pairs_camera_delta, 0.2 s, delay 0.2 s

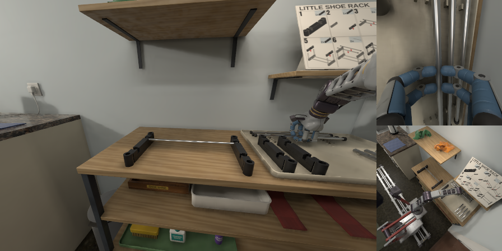R 545 61 629, 5 72 69, 12 -70 71, 6, tips 18 -12 130, 18 11 130, -18 11 130, -18 -12 130. Base. Head 7 18. Camera 271, 0 -95 -31

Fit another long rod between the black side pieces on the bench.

position x=-51 y=-44 z=-39 rotation rx=+12.4 ry=+0.4 rz=-1.3 grip=-6 thumb thumb_x=+0 thumb_y=+5 thumb_z=-3 index index_x=+0 index_y=-8 index_z=-5 middle middle_x=+0 middle_y=-8 middle_z=-4 ring ring_x=+0 ring_y=+8 ring_z=-4 | base forward=+0 left=+0 turn_left=+0.0 | head pan=-0.2 tilt=+0.0
